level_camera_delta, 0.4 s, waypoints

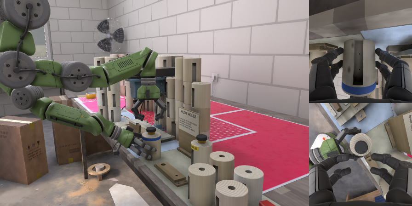R -27 291 984, 1 100 0, 100 -1 -5, 45, tips 19 -31 130, 18 31 131, -18 31 131, -18 -31 130. L -33 426 1007, 85 50 14, -17 0 99, 75, tips 19 42 146, 18 -49 147, -18 -50 147, -18 45 147. Base. Camera 466, -1 22 98, 100 2 0

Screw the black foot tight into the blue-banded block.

R497465480500500500501t500500500i500501499m500500500r500500500 L474484495500500500524t500516500i500487500m500487500r500516499 B500500500
